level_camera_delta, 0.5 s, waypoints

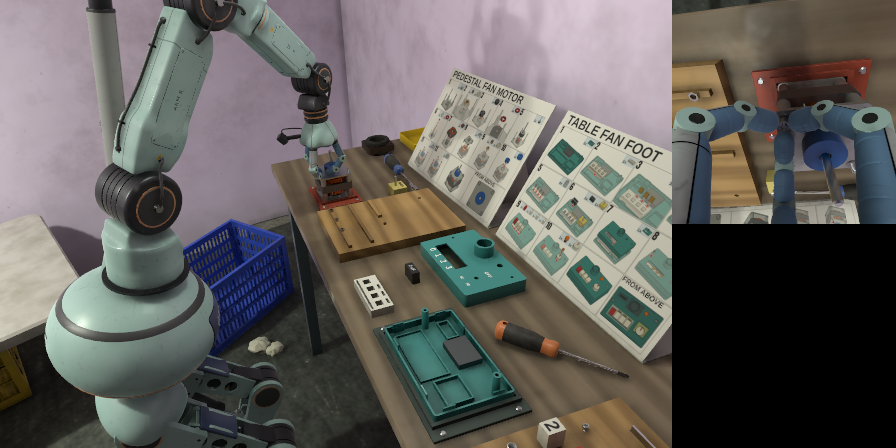R -86 548 1205, 0 100 0, 34 0 94, 12, tips 0 -14 133, 12 6 133, -12 7 133. Base. Camera 633, -5 50 87, 100 9 0

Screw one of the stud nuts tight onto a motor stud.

R500499500500517501488t500508497i491496496m508496496 B499501500
